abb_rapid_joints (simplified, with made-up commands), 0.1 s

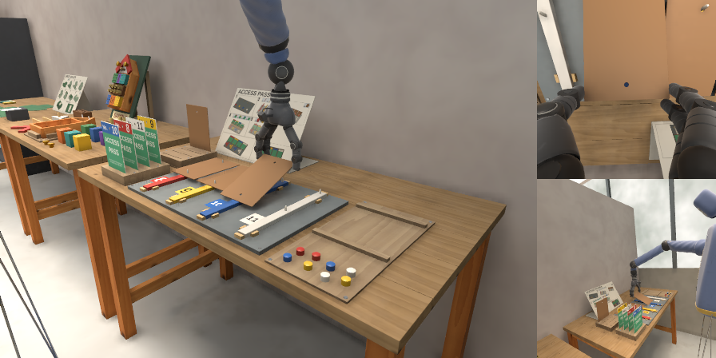R joints 101 31 -125 80 -63 15 51, 888 -280 98, -2 1 -100, 2 100 1, 131, tips 0 -79 176, 15 77 178, -15 72 179. Torso joints 790. Base. Camera 112 -1090 444, 63 70 -35, 74 -67 -1
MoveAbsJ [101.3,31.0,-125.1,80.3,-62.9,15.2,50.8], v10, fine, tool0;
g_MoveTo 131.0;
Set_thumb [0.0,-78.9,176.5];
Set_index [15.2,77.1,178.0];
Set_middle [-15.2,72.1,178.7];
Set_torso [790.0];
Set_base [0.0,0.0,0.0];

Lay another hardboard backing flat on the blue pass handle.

MoveAbsJ [98.5,28.8,-125.4,75.5,-62.0,15.6,49.0], v300, fine, tool0;
g_MoveTo 116.1;
Set_thumb [0.0,-75.1,177.2];
Set_index [15.2,71.7,179.1];
Set_middle [-15.2,71.8,178.7];
